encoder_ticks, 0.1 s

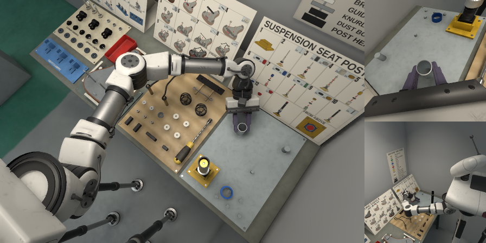R joints -27 78 99 78 -129 -80 -83, 683 -234 46, -56 -48 -67, -64 77 0, 33. Torso joints 662. Base. Camera 423 -232 790, 19 26 -95, 60 -80 -9
1737,2936,3179,2934,585,1134,1105,33,662,0,0,2048

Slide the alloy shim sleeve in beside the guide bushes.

1736,2940,3179,2937,582,1134,1104,0,663,0,0,2048
